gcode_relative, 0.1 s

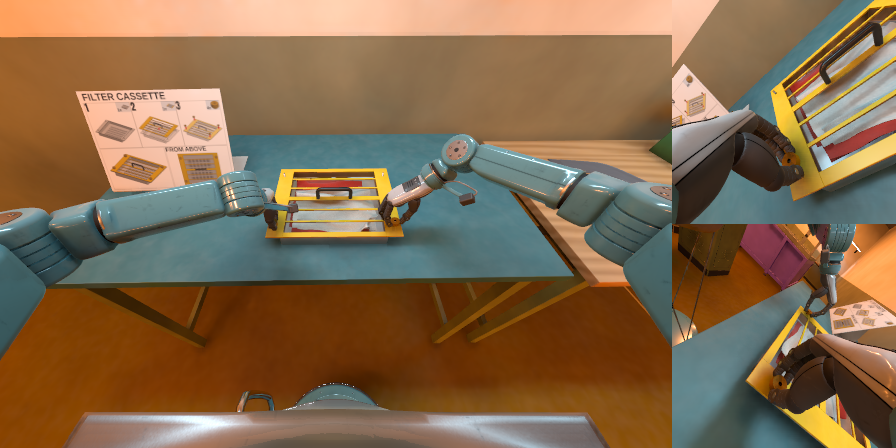R 541 -164 57, 0 1 -100, -1 100 1, 17, tips 15 31 124, 25 63 126, 6 62 125. L 539 175 56, 0 1 -100, -98 -19 0, 17, tips 19 -27 124, 24 -60 125, 7 -58 125. Base. Head 0 50. Camera 137 0 521, 64 0 -77, 0 -100 0

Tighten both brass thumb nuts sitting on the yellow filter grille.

T1 G91 G1 X0.0 Y0.0 Z0.0 A0.0 B0.0 C0.0 S1.9
T2 G91 G1 X0.0 Y0.0 Z0.0 A0.1 B-0.1 C-4.1 S1.5
T2 M100 (thumb) -1.1 0.1 0.0
